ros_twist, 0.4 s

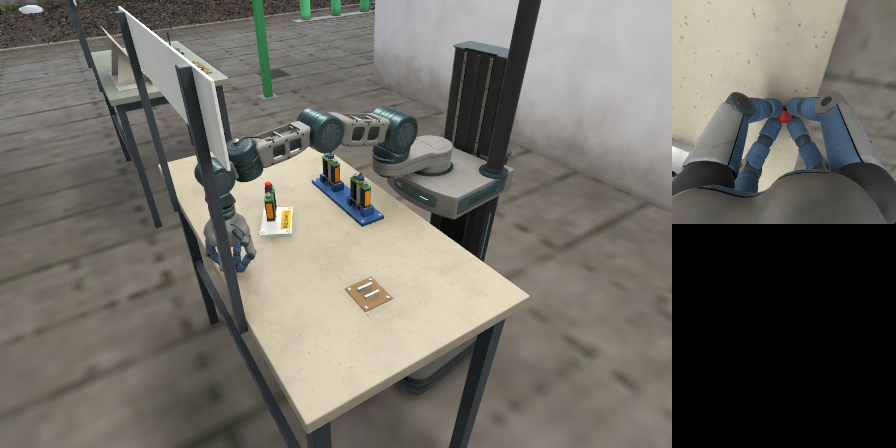R 768 0 18, 0 0 -100, 74 -67 0, 16, tips 0 -16 158, 18 0 158, 0 19 158, -18 0 158. Base. Camera 1042 828 732, -48 -66 -58, -80 60 -2

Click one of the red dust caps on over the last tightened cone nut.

twist: {linear: {x: 0.000, y: 0.000, z: 0.000}, angular: {x: 0.00, y: 0.00, z: 0.00}}
gripper: {position: 0.000}
thumb: {thumb_x: 0.000, thumb_y: 0.011, thumb_z: -0.007}
index: {index_x: -0.022, index_y: 0.000, index_z: -0.013}
middle: {middle_x: 0.000, middle_y: -0.022, middle_z: -0.014}
ring: {ring_x: 0.020, ring_y: 0.000, ring_z: -0.013}
cmd_vel: {linear: {x: 0.000, y: 0.000}, angular: {z: 0.000}}
